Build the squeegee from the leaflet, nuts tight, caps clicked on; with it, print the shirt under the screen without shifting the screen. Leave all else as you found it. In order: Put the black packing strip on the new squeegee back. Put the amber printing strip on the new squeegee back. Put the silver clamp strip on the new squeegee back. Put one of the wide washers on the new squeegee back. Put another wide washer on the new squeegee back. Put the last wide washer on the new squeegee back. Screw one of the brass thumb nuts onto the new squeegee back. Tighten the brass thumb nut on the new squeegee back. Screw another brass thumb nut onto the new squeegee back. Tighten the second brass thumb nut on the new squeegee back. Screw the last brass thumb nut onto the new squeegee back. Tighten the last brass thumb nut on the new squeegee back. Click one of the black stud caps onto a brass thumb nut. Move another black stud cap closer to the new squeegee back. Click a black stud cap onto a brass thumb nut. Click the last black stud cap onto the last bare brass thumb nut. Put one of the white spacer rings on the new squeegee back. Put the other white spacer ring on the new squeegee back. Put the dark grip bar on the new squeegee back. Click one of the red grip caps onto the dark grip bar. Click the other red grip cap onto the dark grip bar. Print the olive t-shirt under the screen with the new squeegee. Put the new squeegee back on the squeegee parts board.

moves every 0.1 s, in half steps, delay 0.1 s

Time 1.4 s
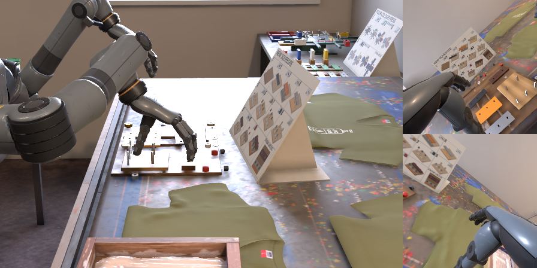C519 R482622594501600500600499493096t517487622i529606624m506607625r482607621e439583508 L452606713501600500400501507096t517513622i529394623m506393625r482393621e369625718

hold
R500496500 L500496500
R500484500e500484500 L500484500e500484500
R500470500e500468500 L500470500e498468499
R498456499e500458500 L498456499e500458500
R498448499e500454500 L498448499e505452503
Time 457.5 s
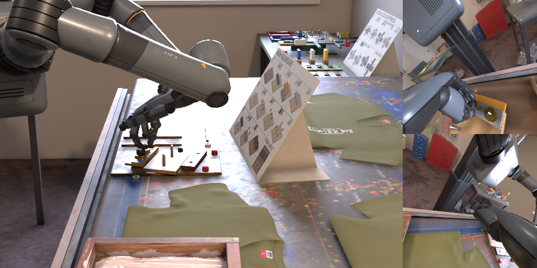C519 R482615581497600504421496561028t558603574i533643596m506653601r478645597e437540524 L465646675497600497580504560017t516469624i525436625m506435625r487459559e432557737

L500494500i500499500m500501500r500501506
L504476505m500502500r500501505
L510456510i500501500
L529440523501502498500r500500502
L546436537501504498500
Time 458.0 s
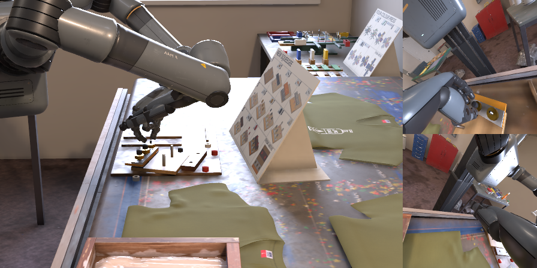C519 R482615581497600504421496561028t558603574i533643596m506653601r478645597e437540524 L468638678498600497580503559018t516471624i525436625m506436625r487460566e431553737

L565456552503504499500
L575484562504504497500e520502477
L571520558504506497500
L557548545
L538566530503502499500
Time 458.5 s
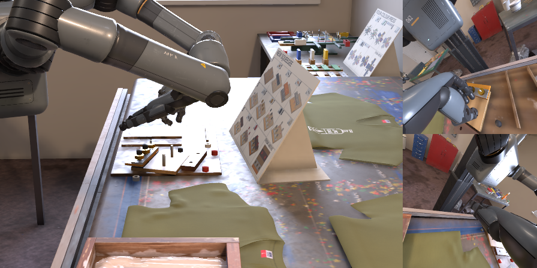C519 R482615581497600503421496561028t558603574i533643596m506653601r478645597e437540524 L485636691499600499583502556018t516471624i525436625m506436625r487460566e435556732

L525568521502502496500
L512552511
L504530505
L502512501
hold
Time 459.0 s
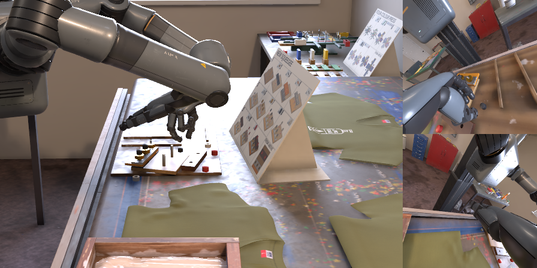C519 R482615581497600504421496561028t558603574i533643596m506653601r478645597e437540524 L489647694500600500583500555018t516471624i525436625m506436625r487460566e438564728

hold
hold
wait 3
L498506504
L495514509
L491524513
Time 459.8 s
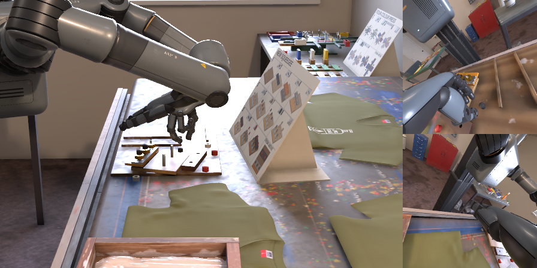C519 R482615581497600504421496561028t558603574i533643596m506653601r478645597e437540524 L489649695500600500583500556018t516471624i525436625m506436625r487460566e438565728

L490530515
L491530511
L497524505
L500516500
L500510500t500497500i500503500m500503500
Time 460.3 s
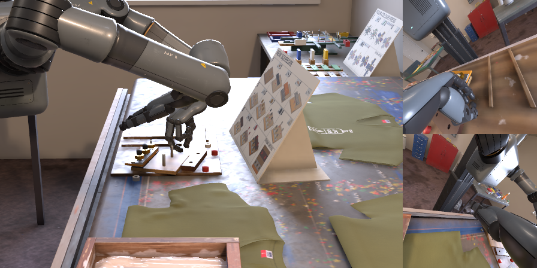C519 R482615581497600504421496561028t558603574i533643596m506653601r478645597e437540524 L488656697500600500583500555018t516471624i525436625m506436625r487460566e437569728

Lt500495500i499505500m500505500
Lt500495500i499506500m500505500
Lt501495500i499506500m500505500
Lt501495500i499506500m500505500
Lt501498499i500502499m500501499
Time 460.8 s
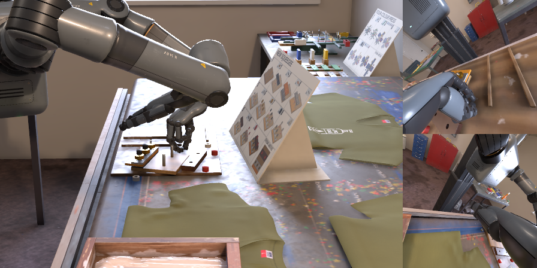C519 R482615581497600504421496561028t558603574i533643596m506653601r478645597e437540524 L488656697500600500583500555008t516467624i524442626m506442625r487460566e437569728

Lt501494498i500503498m500502498
Lt501490497i500504498m500503498r500500497
Lt501488496i500506498m500504498
Lr500500497
Lt501490497m500505498r500500497
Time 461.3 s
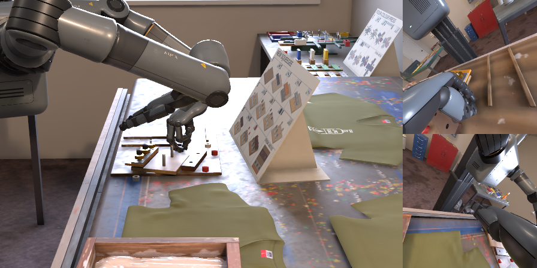C519 R482615581497600504421496561028t558603574i533643596m506653601r478645597e437540524 L488656697500600500583500556006t517465623i524442625m506442624r487460563e437569728

Lr500500497
Lr500500497
hold
L500498500r500499497
L498494499500502500500
L495480497500504500500
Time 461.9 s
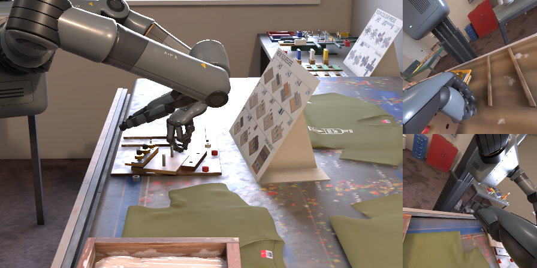C519 R482615581497600504421496561028t558603574i533643596m506653601r478645597e437540524 L488656697500600500583500555006t517465623i524442625m506442624r487459559e437569728

L489466494500510500500r500499498
L476452485500524500500
L459444475500538500500
L443448466499552502500e498438499
L434462461501560503500
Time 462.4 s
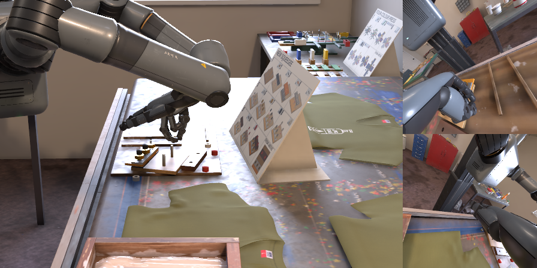C519 R482615581497600504421495561028t558603574i533643596m506653601r478645597e437540524 L481645694501600500593499536006t517465623i524442625m506442624r487458556e436557731

L438480463501558503500
L450494470499548502500
L467500482499532502500
L484502491500516500500
L495502497
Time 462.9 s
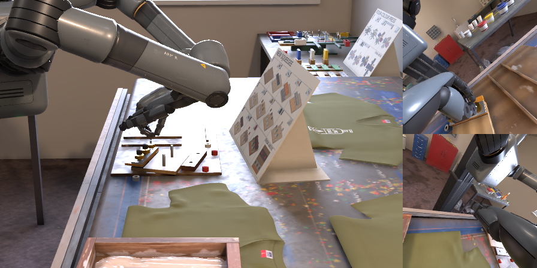C519 R482615581497600504421495561028t558603574i533643596m506653601r478645597e437540524 L468641686500600500600500495006t517465623i524442625m506442624r487458556e437550728

hold
hold
hold
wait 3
L500504500502500505500
L501508498501500510500
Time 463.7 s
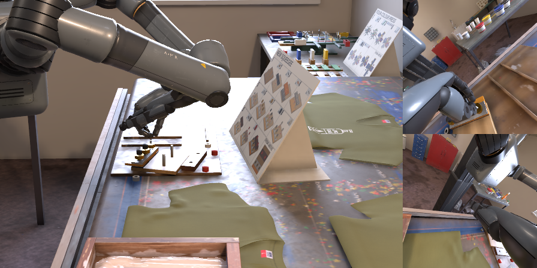C519 R482615581497600504421496561028t558603574i533643596m506653601r478645597e437540524 L468642686499600500600501494006t517465623i524442625m506442624r487458556e437551728

L501510498502500513500
L502508501501500510500t500490497r500499500
L502504501
hold
hold
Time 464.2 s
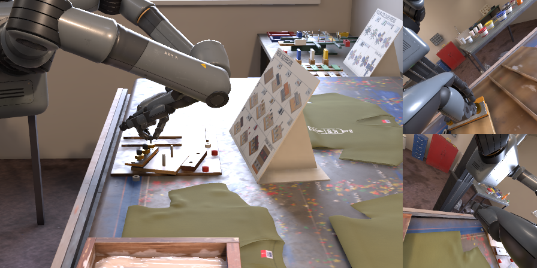C519 R482615581497600504421496561028t558603574i533643596m506653601r478645597e437540524 L468643686492600501600508494006t516465623i524442625m506442624r486457556e439554725

hold
hold
L500500500
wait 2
L500502500502500501500
L502504501501500503500
L500506500
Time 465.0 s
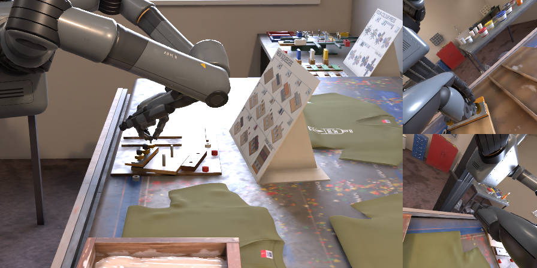C519 R482615581497600504421496561028t558603574i533643596m506653601r478645597e437540524 L468644686491600502599509494006t516465623i524442625m506442624r486457556e439555725

L500506500
L499506502
L499504502
L500502500
hold
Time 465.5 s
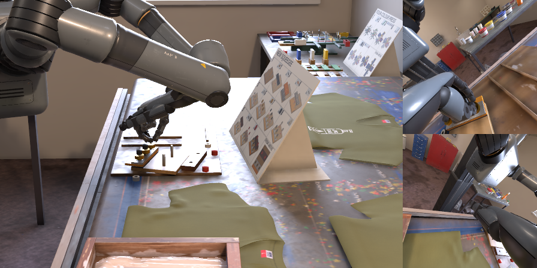C519 R482615581497600504421496561028t558603574i533643596m506653601r478645597e437540524 L468645686491600502599509494006t516465623i524443625m506442624r486457556e440556724

hold
L500502500t502487496i499508497m500507497r500500501
Lt503475490i499514494m500512494r500501502
L500506500t505464482i498520491m500518490r500501501
L500508500
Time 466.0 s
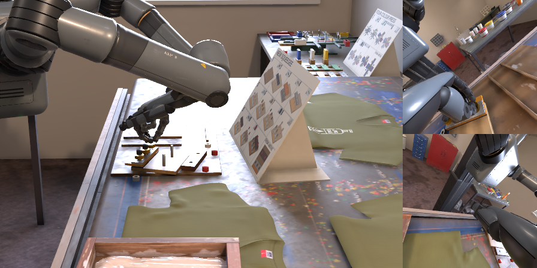C519 R482615581497600504421496561028t558603574i533643596m506653601r478645597e437540524 L468646686491600502599509494004t515463623i524444624m506442624r487458558e440556724

L500510500t506465482m500518490r500499499
L498514499
L498514499m500519490
L498514499
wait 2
L497508501
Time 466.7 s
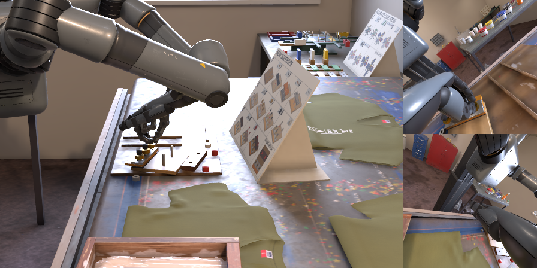C519 R482615581497600504421496561028t558603574i533643596m506653601r478645597e437540524 L468646686491600502599509494003t515463623i524444624m506442624r486457557e440557724

L497502501
L498498499
L498494499
hold
hold
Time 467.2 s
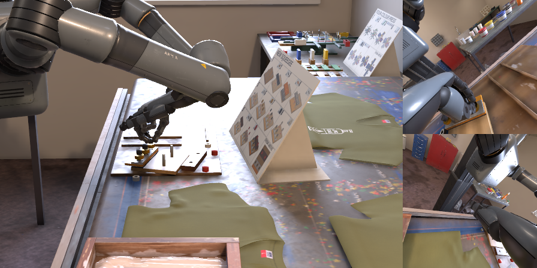C519 R482615581497600504421496561028t558603574i533643596m506653601r478645597e437541524 L468646686491600502599509494004t515463623i524444624m506442625r486457557e440556724

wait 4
Lt508466482m500519489
hold
hold
L499500502
L499504502t505473488i499515494m500515492
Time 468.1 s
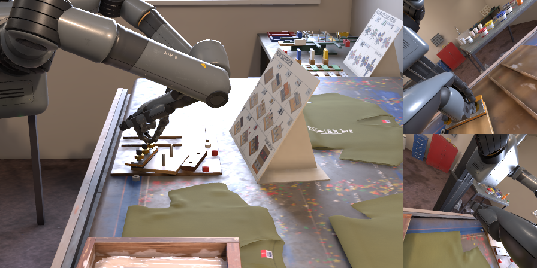C519 R482615581497600504421496561028t558603574i533643596m506653601r478645597e437540524 L468646686491600502599509494003t516463623i524444624m506442624r486457557e440556724

L500504500t501491497i500505498m500505498
L500502500t500501500i500499500m500499500
L500504500t500501500i500499500m500499500
Lt500501500i500499500m500498500
Lt500502500i500498500m500498500
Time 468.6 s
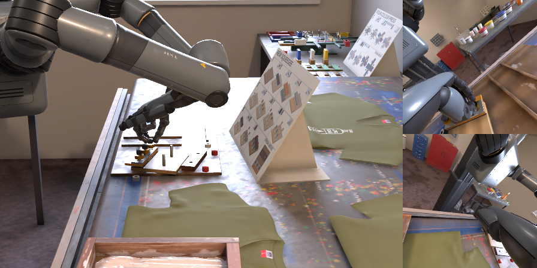C519 R482615581497600504421496561028t558603574i533643596m506653601r478645597e437540524 L468646686491600502599509494009t516465623i525441625m506440625r486457557e440556724

Lt500505500i500495500m500495500r500501501
Lt501506500i501494500m500495500r500501505
L500500500t501504501r500503507
Lt501498501i500503500m500503500r500502508
Lt500495500i499506500m500505500
Lt500494500m500505500r500500503
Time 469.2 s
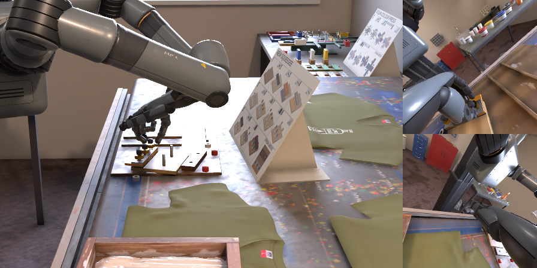C519 R482615581497600504421496561028t558603574i533643596m506653601r478645597e437540524 L468646686491600502599509494016t517469624i525437625m506436625r487460565e440557724

Lt500494500i499506500m500505500
Li500501500m500501500
Lt500498499i500503499m500502499
Lt501494497i500505498m500504498r500500499
Lt501489496i499507497m500506497r500500497
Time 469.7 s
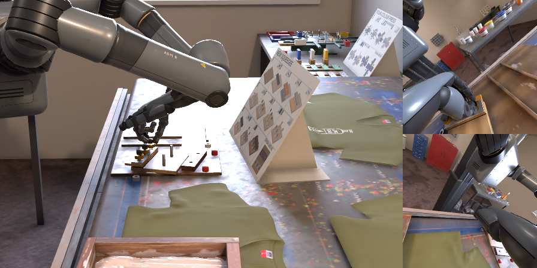C519 R482615581497600504421496561028t558603574i533643596m506653601r478645597e437540524 L468646686491600502599509494008t517465624i525441625m506440625r487460567e440556724

Lt501487496i499507497m500507497
L500498500r500500497
Lr500500497
Lr500500497
Lr500500497
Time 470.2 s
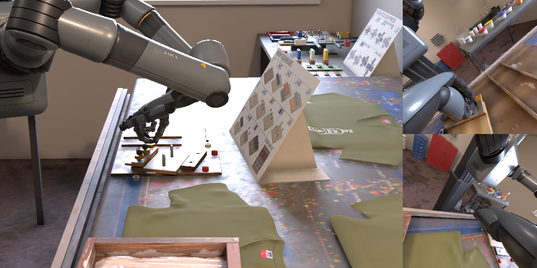C519 R482615581497600504421496561028t558603574i533643596m506653601r478645597e437540524 L468646686491600502599509494006t516464623i524442624m506441624r487460562e440557724

hold
Lr500499497
hold
L500496500
Lt502488496r500499498
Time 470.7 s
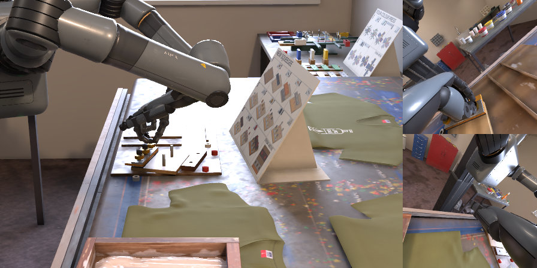C519 R482615581497600504421496561028t558603574i533643596m506653601r478645597e437540524 L468646686491600502599509494006t516464623i524442624m506441624r487459558e440556724

hold
hold
L496500503
L493498505
L487498511
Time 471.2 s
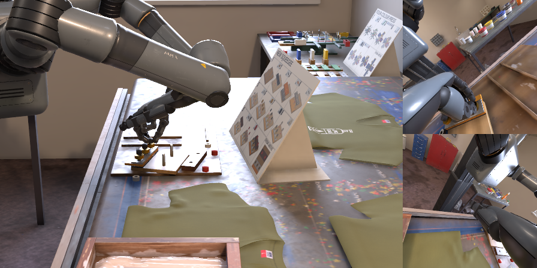C519 R482615581497600504421495561028t558603574i533643596m506653601r478645597e437540524 L467646687491600502599509494006t517464623i524442624m506441624r486458556e439556725

L483498518
L478498522
L478498522
L485498515
L491498509t500491497i500505499m500504498r500499500
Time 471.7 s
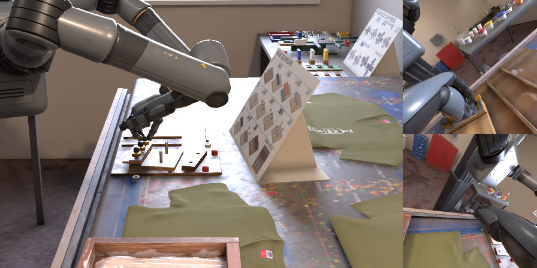C519 R482615581497600504421496561028t558603574i533643596m506653601r478645597e437540524 L463646692491600502599509494006t517464623i524442624m506441624r486458556e436554730

Lt500497499i500502499m500501499r500499500
L499498502t500501500i500499500m500499500r500501500
Lt500501500m500499500r500501500
Lt500502500i500498500m500498500
Lt500502500i500498500m500498500
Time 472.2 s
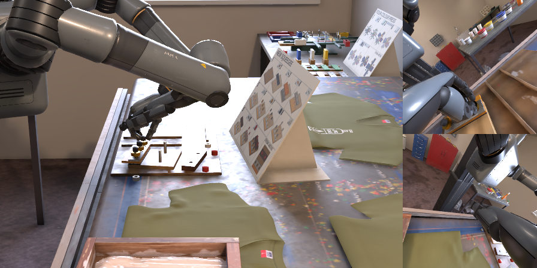C519 R482615581497600504421496561028t558603574i533643596m506653601r478645597e437540524 L462646692491600502599509494010t517466624i525440624m506439624r487458556e436554730

Lt500503500i500496500m500496500
Lt500503500i500498500m500497500r500500501
Li500498500m500499500r500501505
Lt500502500r500502507
Li500499500r500501507
Lr500500505
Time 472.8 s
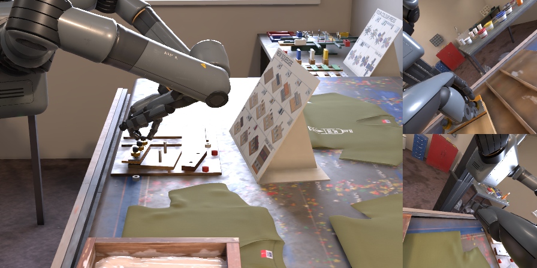C519 R482615581497600504421496561028t558603574i533643596m506653601r478645597e437540524 L462646692491600502599509494017t517470624i525437625m506436624r487460562e436554730

Lr500500503
Lr500500502
hold
Lr500500501
L500498500
L499494497
L500482488500496500500
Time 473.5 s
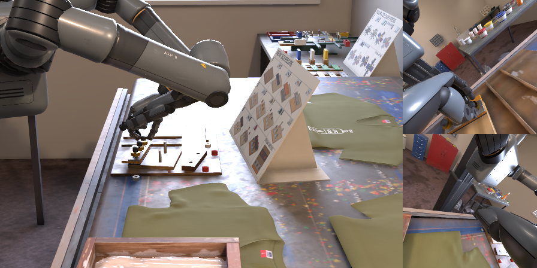C519 R482615581497600504421496561028t558603574i533643596m506653601r478645597e437540524 L462646692491600502599509494017t517470624i525436625m506436624r487460567e436554730

L500468475501492498500t500502500i500498500m500498500
L502458451502484496500
L504454427500476496500e507476483
L503462408500470496500
L503478399501466494500
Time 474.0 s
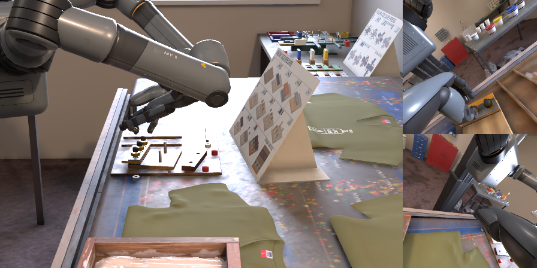C519 R482615581497600503421496561028t558603574i533643596m506653601r478645597e437540524 L463636680494600501599506508021t517472624i525435625m506434624r487460567e437549727

L503502399501466494500
L502522405498468495500
L501544420498474495500
L502556435498478495500
L501556448497482496500
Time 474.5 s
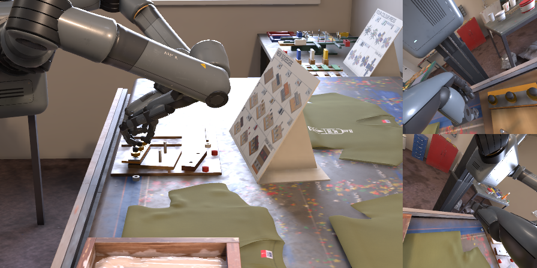C519 R482615581497600503421496561028t558603574i533643596m506653601r478645597e437540524 L463641655498600501594501535021t517472624i525434625m506434624r487460567e442555719

L500548459497486496500
L500532475499492497500
L500516488499496497500
L499506497
L500502500
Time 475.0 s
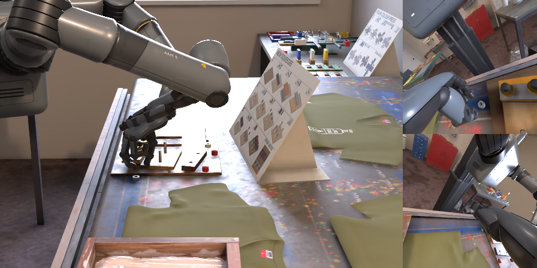C519 R482615581497600504421496561028t558603574i533643596m506653601r478645597e437540524 L463650647500600500590500544021t517472624i525434625m506434624r487460567e444560716

hold
hold
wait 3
L496506503
L494514506
L490524510
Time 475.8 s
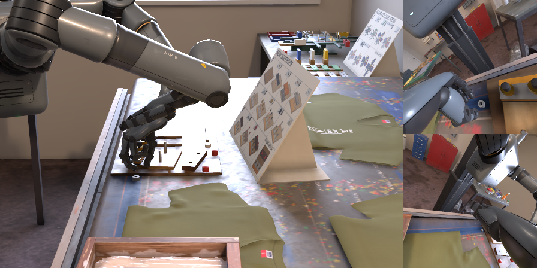C519 R482615581497600504421496561028t558603574i533643596m506653601r478645597e437540524 L463651648500600500590500544021t517472624i525434625m506434624r487460567e444561716

L486532513
L489530508
L495524502
L500516500
L500510500t500497500i500502500m500503500
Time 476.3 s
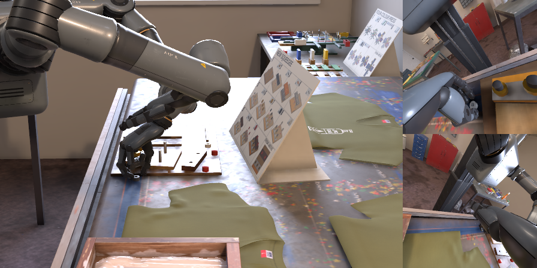C519 R482615581497600504421496561028t558603574i533643596m506653601r478645597e437540524 L461658649500600500590500544021t517472624i525434625m506434624r487460567e443565716

Lt500495500i500505500m500505500
Lt500495500
Lt500495500i500505500m500505500
Lt500494500i500505500m500505500
Lt500494500i500505500m500505500
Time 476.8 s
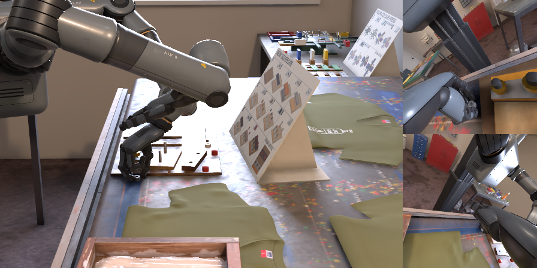C519 R482615581497600504421496561028t558603574i533643596m506653601r478645597e437540524 L461658649500600500590500544012t517469624i525440625m506440625r487460567e443565716

Lt500498499m500501500
Lt500493498i500502499m500501499
Lt501489496i500503498m500503498r500500497
Lt501486496i500504498m500505498
Lr500500497
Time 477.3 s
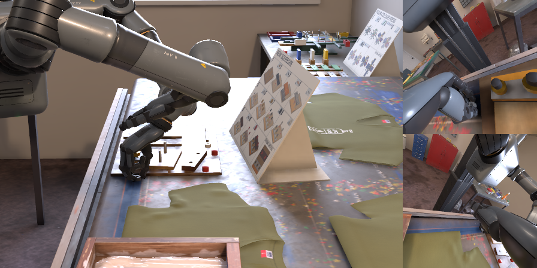C519 R482615581497600504421496561028t558603574i533643596m506653601r478645597e437540524 L461658649500600500590500544009t517467624i525442625m506442625r487460565e443565716

Li500505499m500505498r500500497
Lt501489497r500500497
Li500506498r500500497
hold
Lr500500497
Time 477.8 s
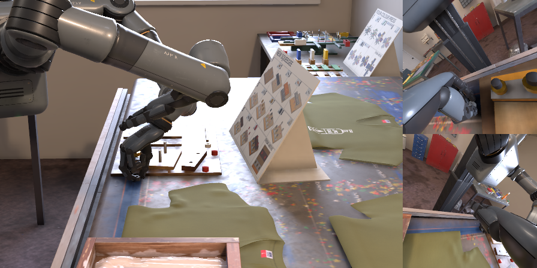C519 R482615581497600504421496561028t558603574i533643596m506653601r478645597e437540524 L461658649500600500590500544008t517467624i525442625m506442625r487460561e443565716

L499498502
L501494503
L504480505r500499499
L508464511
L519448527500502500500
